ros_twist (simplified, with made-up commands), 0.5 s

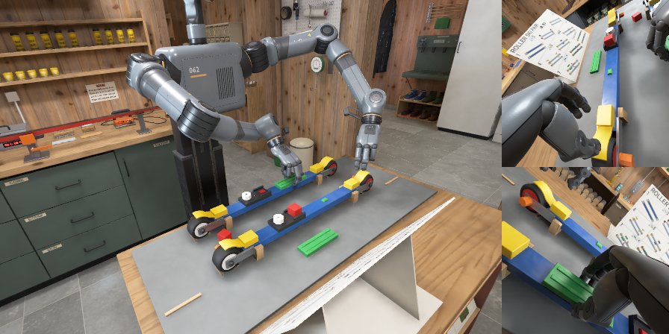R 362 155 72, 2 1 -100, 100 -1 2, 34, tips 16 19 124, 26 70 125, 6 70 124, -14 43 56. L 527 332 138, -1 0 -100, -53 85 0, 46, tips 17 -16 123, 26 -78 124, 6 -78 124, -13 -40 67. Base. Camera 1001 -462 576, -74 50 -45, 59 81 -6

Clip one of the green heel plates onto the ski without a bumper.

right_twist: {linear: {x: 0.000, y: -0.005, z: 0.041}, angular: {x: 0.02, y: 0.00, z: 0.02}}
right_gripper: {position: 0.040}
right_thumb: {thumb_x: -0.006, thumb_y: -0.064, thumb_z: 0.013}
right_index: {index_x: 0.002, index_y: 0.034, index_z: 0.007}
right_middle: {middle_x: 0.000, middle_y: 0.032, middle_z: 0.009}
right_ring: {ring_x: 0.000, ring_y: 0.000, ring_z: 0.000}
left_twist: {linear: {x: 0.027, y: -0.090, z: 0.014}, angular: {x: 0.00, y: 0.00, z: 0.29}}
left_gripper: {position: 0.082}
left_thumb: {thumb_x: 0.000, thumb_y: 0.031, thumb_z: 0.000}
left_index: {index_x: 0.003, index_y: -0.032, index_z: 0.000}
left_middle: {middle_x: 0.000, middle_y: -0.030, middle_z: 0.000}
left_ring: {ring_x: 0.000, ring_y: 0.000, ring_z: 0.000}
cmd_vel: {linear: {x: 0.000, y: 0.000}, angular: {z: 0.000}}
